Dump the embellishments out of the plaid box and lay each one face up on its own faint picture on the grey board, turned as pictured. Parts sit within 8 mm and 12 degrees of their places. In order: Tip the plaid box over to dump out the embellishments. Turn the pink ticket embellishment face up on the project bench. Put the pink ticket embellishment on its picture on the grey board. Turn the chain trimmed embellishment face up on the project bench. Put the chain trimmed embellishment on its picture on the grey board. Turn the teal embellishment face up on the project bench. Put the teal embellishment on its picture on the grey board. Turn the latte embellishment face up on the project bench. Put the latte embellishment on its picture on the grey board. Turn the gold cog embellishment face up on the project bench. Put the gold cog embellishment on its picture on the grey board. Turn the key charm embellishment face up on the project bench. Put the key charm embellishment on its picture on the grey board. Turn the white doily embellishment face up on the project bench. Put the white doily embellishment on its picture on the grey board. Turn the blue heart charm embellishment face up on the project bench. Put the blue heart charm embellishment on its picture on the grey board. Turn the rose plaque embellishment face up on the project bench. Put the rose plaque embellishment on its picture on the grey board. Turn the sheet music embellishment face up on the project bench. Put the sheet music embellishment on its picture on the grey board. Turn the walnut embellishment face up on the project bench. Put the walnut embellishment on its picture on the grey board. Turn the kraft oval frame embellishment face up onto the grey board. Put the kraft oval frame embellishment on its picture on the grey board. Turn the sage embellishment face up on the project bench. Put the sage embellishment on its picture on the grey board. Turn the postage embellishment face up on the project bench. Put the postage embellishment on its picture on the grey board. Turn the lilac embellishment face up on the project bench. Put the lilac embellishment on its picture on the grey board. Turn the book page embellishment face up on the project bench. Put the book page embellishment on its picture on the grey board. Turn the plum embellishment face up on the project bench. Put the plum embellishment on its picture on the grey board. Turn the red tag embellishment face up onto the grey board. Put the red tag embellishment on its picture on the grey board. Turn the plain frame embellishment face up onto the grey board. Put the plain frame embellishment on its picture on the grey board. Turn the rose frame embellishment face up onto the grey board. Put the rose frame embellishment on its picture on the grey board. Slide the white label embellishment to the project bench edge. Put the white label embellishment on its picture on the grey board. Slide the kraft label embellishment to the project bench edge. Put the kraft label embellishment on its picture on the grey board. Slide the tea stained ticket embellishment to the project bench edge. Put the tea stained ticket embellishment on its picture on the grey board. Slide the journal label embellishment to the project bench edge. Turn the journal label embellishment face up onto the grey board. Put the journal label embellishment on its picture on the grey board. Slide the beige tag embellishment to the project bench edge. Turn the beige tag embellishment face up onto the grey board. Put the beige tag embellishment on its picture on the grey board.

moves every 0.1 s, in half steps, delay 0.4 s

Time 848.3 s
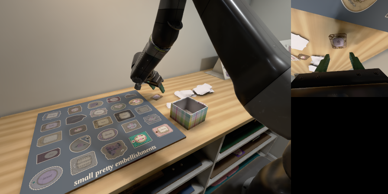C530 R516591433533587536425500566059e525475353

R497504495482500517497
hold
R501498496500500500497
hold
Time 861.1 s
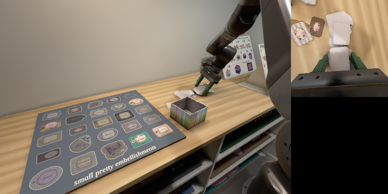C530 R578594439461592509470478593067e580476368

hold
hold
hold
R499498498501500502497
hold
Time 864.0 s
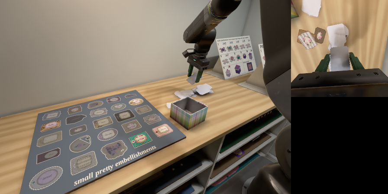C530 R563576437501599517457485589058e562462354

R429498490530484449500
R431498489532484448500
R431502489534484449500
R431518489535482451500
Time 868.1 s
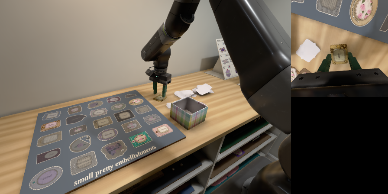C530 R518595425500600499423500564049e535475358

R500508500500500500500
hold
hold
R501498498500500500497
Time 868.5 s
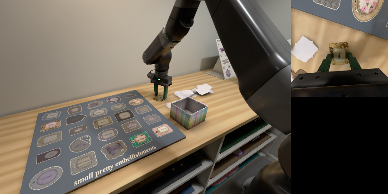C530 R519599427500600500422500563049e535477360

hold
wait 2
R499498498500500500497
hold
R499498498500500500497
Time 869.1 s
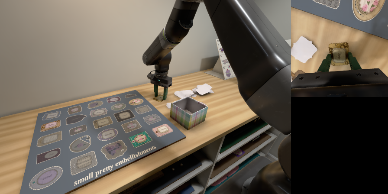C530 R519600427500600500422500563049e534478361

hold
R501500498500500500497
hold
R499498498502500499497
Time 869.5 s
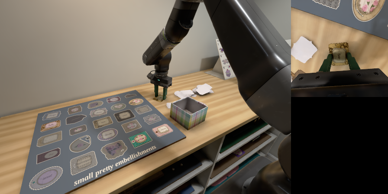C530 R519600427500600499422500563040e534478361

hold
R502498499500500500497
R502488499
R501478498
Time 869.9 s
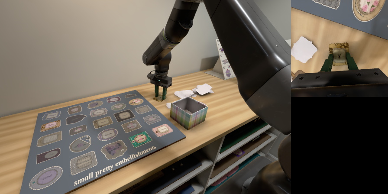C530 R519600427500600499422501563038e534478361

R499472498
R499474498
hold
R501496498
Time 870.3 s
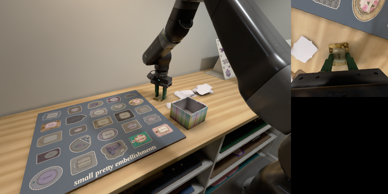C530 R519598427500600500422500563037e535477360

hold
hold
R489488490500502500500
R476478480500504500500
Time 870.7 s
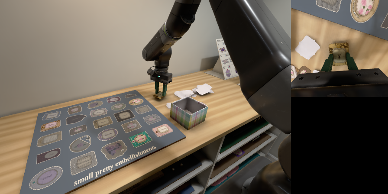C530 R519594427500600500422500563037e535475359

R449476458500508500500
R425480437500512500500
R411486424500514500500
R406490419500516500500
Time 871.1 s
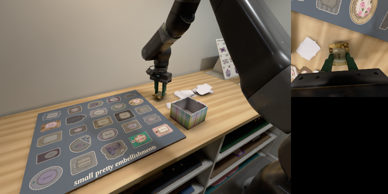C530 R517593425500600500423501564037e535474358

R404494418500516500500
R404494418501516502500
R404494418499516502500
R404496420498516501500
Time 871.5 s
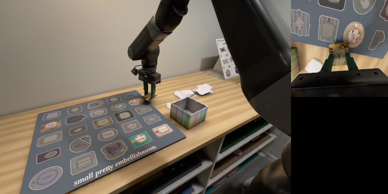C530 R497589409501600500431501572037e526469346

R404500420500516500500
R406502419500516500500
R409508421499516502500
R417518429499514502500
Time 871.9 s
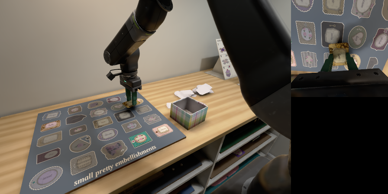C530 R478588393500600500439500579037e518468337

R444530453500510500500
R475538478
R494528493
R501514498499500502508
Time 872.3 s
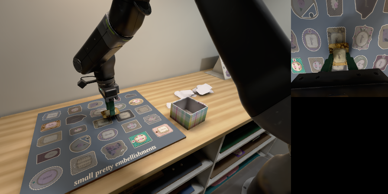C530 R457590376500600500449500586037e508470327

R502504499
hold
hold
hold
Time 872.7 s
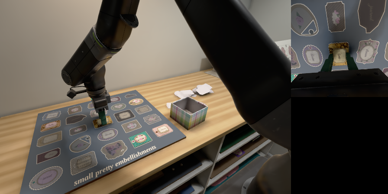C530 R451597371500600500452501588037e501475325

hold
hold
hold
hold
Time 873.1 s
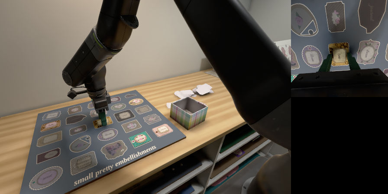C530 R451597371500600499452501588045e501475325

hold
R504498501
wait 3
R507480502
R516460506501500502518
R545446521502500506500
R578442537500500508500
R603452551501500510500
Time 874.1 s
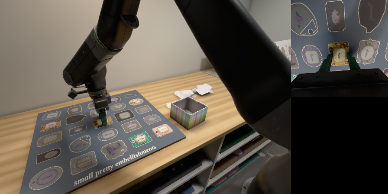C530 R452597371500600499452501588045e502474325

R614468556501500510500
R617482558501500512500
R617490560501500512500
R619494559501500512500
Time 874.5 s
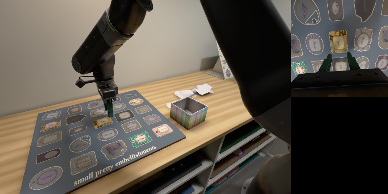C530 R461587376496600500452498588045e511466326

R619494559501500512500
R619494559501500512500
R619496557499498511500
R617496558501498510500
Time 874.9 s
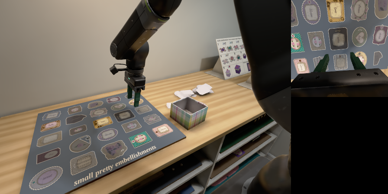C530 R490582391486599500453493588063e531458334

R617496560501500512500
R619496557501500512500
R619496557501498510500
R617494558501498510500
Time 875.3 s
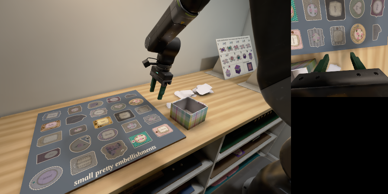C530 R513581403477597500453489587063e543457340

R617496558501498512500
R617498558501498512500
R615502558501498510500
R610508556501498510500
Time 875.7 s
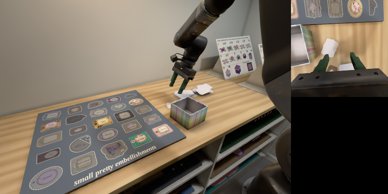C530 R539581416468595500453484587063e558459349

R600514550501498510500
R571520533502500508500
R538522517
R514512505
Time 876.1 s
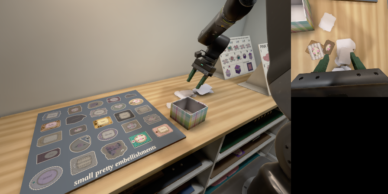C530 R569581432459591500454479586063e578469362

R502502499500500500500
R499498498
hold
hold
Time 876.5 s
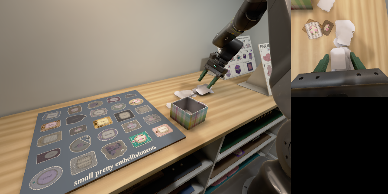C530 R582585438454589500454476586063e584476367

hold
R497498497
R495498495
hold
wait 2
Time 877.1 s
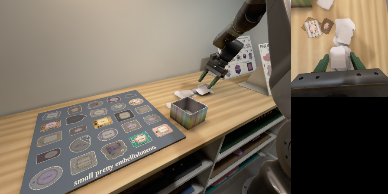C530 R582586439454589500454477586063e585476368

R499512498504500499500
R500526500506500498500
R499532498506500500500
R499532498
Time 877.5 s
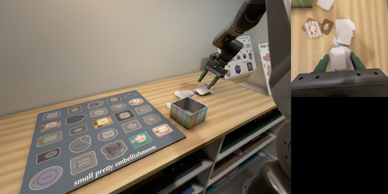C530 R582586438454589500454477586063e584476368

R499524498502500499500
R499512498
R499502498
hold
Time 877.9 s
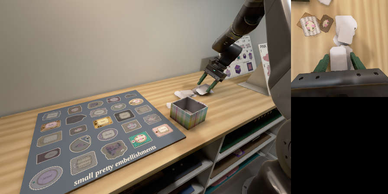C530 R582592438454589503454473585063e585478370

hold
hold
R499498498502500499497
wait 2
R499496496500500500497
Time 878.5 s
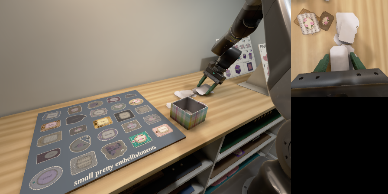C530 R582594439455589504454473585063e585479370

hold
R499498498500500500497
hold
R499498498500500500497
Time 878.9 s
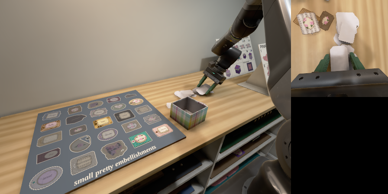C530 R582594439455589504454473585056e585479370

hold
hold
hold
R499488498
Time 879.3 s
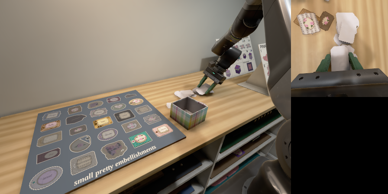C530 R582594439455589504454473585054e585479370

R499478498
R499472498
R499476496
R499484496
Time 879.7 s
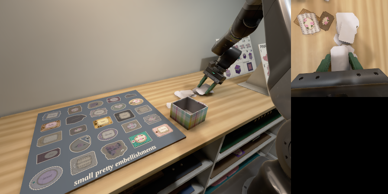C530 R582594438455589504454473585053e585479370

hold
hold
hold
R498482499501500498496
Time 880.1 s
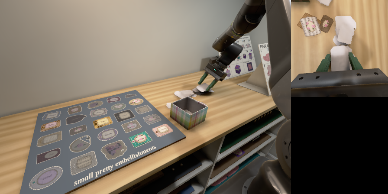C530 R582589438455589504454473585053e585477368

R491462498502500493508
R470444496509502479500
R448436493513502463500
R433448491518502450500
R428466492520500445500
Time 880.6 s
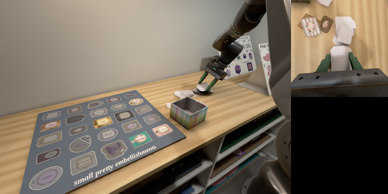C530 R582587439455589504454473585053e584475367

R426480495524500444500
R428486494527498445500
R426492495527496447500
R426496495529496447500
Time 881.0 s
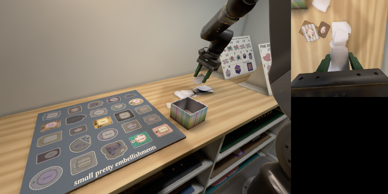C530 R570575437485598515448479583054e566461353

R426502495532494448500
R426504495534494448500
R428508494534492449500
R429514496534492449500
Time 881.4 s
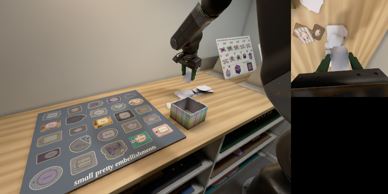C530 R556572437520593531440486579054e552459348

R429528496537490451500
R431544498538488455500
R452562498529492468500
R474574497516496481500
